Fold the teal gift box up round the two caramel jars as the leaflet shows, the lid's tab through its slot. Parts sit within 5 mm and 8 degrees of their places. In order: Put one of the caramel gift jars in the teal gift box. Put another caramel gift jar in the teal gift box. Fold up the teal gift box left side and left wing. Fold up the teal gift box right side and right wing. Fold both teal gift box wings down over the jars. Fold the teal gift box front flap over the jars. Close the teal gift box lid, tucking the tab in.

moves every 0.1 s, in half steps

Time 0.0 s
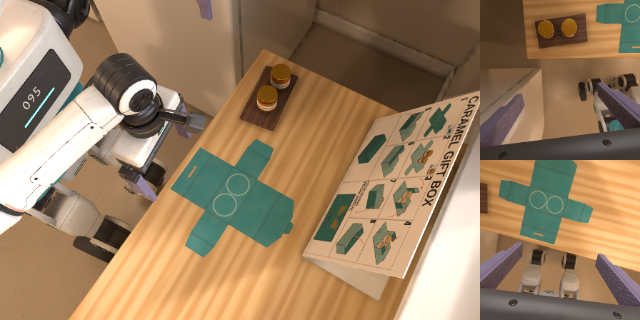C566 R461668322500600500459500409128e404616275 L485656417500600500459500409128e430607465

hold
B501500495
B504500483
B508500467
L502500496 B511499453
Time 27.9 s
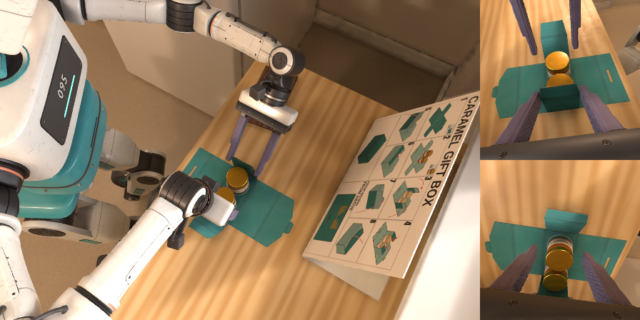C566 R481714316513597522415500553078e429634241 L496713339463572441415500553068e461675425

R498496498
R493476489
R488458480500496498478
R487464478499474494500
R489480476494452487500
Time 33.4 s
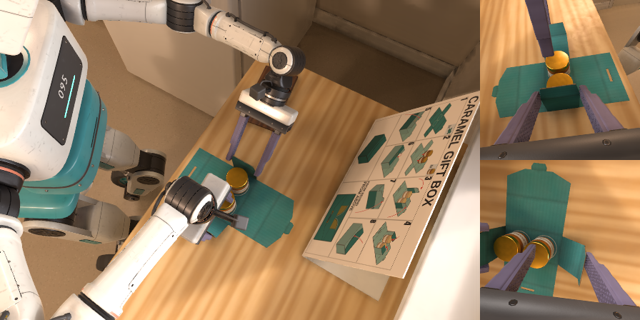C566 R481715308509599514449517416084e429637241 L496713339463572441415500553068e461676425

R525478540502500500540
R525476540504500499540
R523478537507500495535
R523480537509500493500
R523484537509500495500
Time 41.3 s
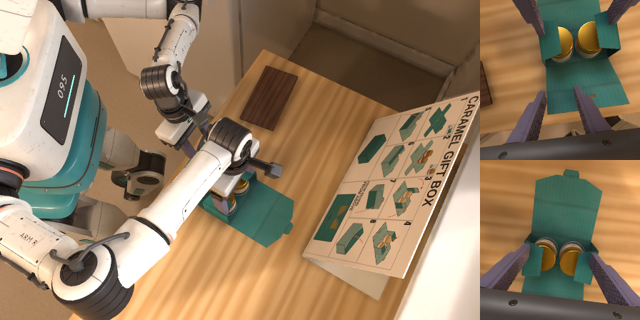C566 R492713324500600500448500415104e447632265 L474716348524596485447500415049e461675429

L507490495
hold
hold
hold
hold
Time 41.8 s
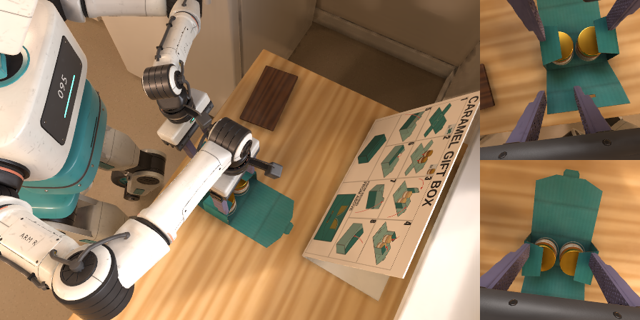C566 R492713324500600500448500415104e447633265 L475715347523596486447500415049e462672428

hold
L500500500500500500510
L500500500500500500505
hold
hold
hold
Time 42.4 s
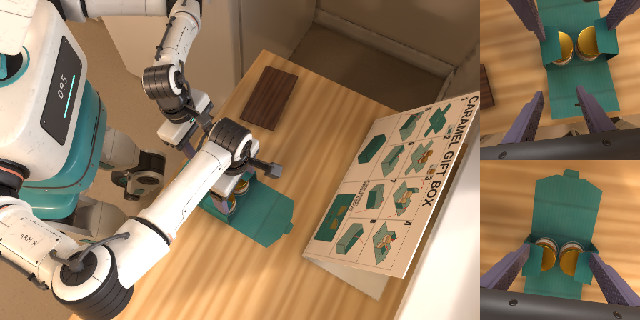C566 R492713324500600500448500415104e447633265 L475715347523596486447500415054e462672428

hold
L495504505495500509484
L486510518484502528500
L478514531476506543500
L475514535471508551500
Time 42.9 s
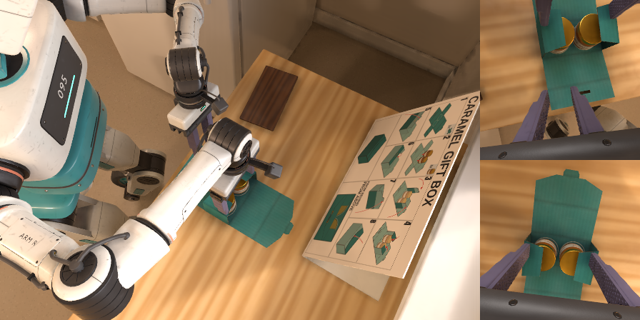C566 R492713324500600500448500415104e447633264 L471717352500596472447476418038e459678437

L474516531469508550500
L477520525466506546500
L481524520463504540500
L486528512462502531500
L490524503467500522500
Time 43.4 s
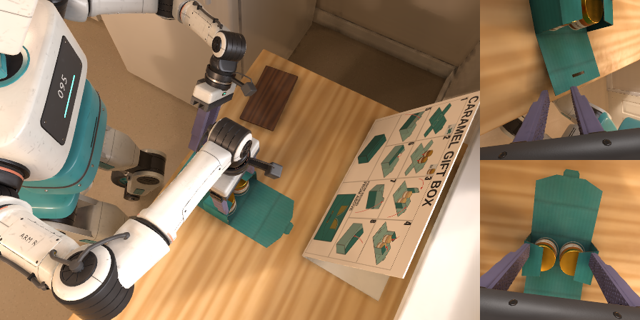C566 R492713324500600500448500415104e447633264 L466723357465574443461433437038e447693452

L491512493
L492500487498500504500
L491494489
L497490494
L505482495500500498500
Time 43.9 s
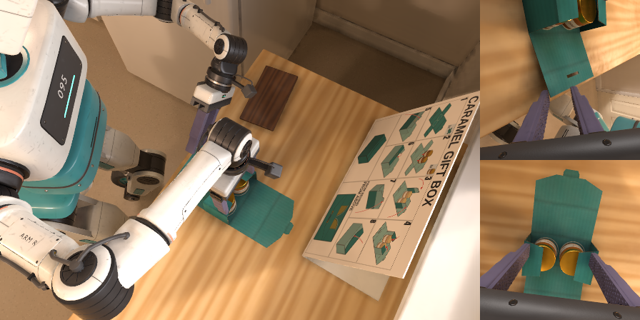C566 R492713324500600500448500415104e447633265 L464722355462571440463429440038e445696452

L511470491
L518460488
L524454483
L533452480498500502500
L540456475496500503500
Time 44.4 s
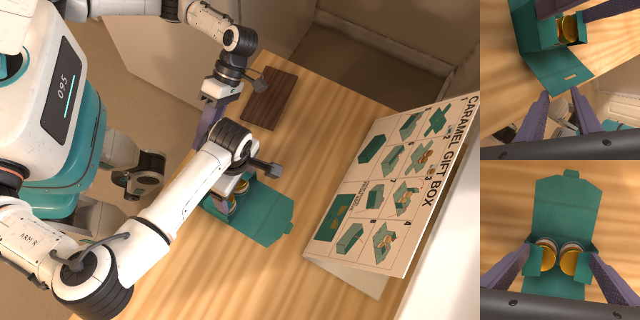C566 R492713324500600500448500415104e447633265 L471710351462570439463428441038e451691447

L546464472494500503500
L546474472491500505500
L540486475491500505500
L533494480494498503500
L524500485
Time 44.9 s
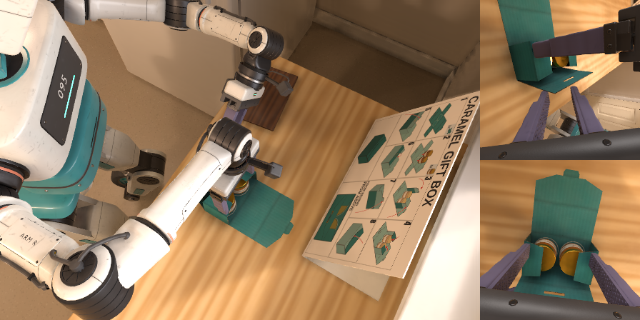C566 R492713324500600500448500415104e447633265 L481705345459564435466423445038e456686436

L515502492498500498462
L506502497500500498500
hold
hold
hold
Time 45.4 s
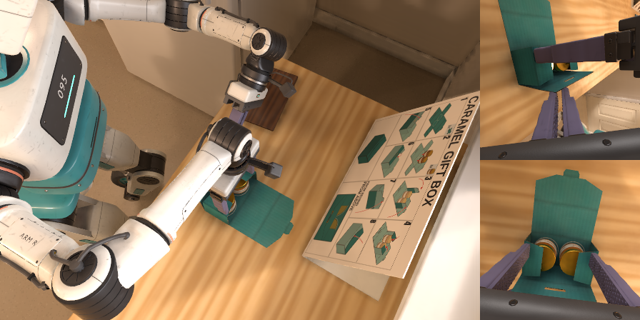C566 R492713324500600500448500415104e447633265 L483705344460564435466424445000e457686435

hold
L504502497
L515502492
L522504489
L522508489502500502500
